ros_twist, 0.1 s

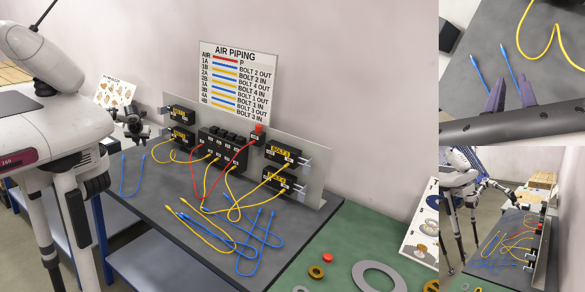R 663 308 1001, 38 31 -87, 62 -78 -1, 23. Base. Camera -150 -853 1705, 69 57 -46, 65 -76 4

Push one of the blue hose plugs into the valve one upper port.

twist: {linear: {x: 0.041, y: 0.056, z: 0.002}, angular: {x: -0.14, y: 0.20, z: 0.16}}
gripper: {position: 0.026}
cmd_vel: {linear: {x: 0.000, y: 0.000}, angular: {z: 0.00}}
